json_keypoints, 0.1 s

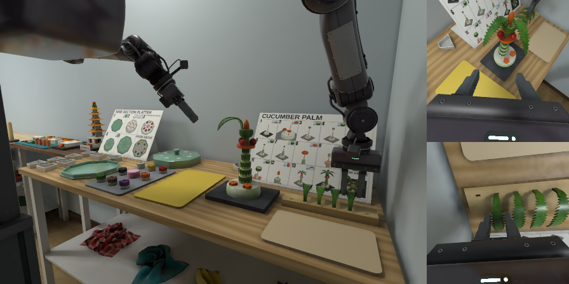R 457 -593 844, 10 -2 -99, 13 99 -1, 25. L 404 -127 1044, 30 -57 -76, -89 -46 0, 70. Base. Camera -249 -471 1095, 91 38 -18, 39 -92 0
{"right": {"points": [444.5, -590.7, 963.2, 453.9, -615.2, 844.0, 459.6, -570.8, 843.7]}, "left": {"points": [368.8, -58.2, 1135.3, 364.2, -147.4, 1043.3, 444.4, -106.4, 1043.7]}, "base": [0.0, 0.0, 0.000]}

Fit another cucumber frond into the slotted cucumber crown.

{"right": {"points": [443.9, -590.9, 968.6, 453.4, -614.2, 849.3, 458.9, -571.9, 849.1]}, "left": {"points": [368.7, -58.2, 1135.3, 364.1, -147.4, 1043.4, 444.3, -106.5, 1043.7]}, "base": [0.1, 0.0, 0.000]}
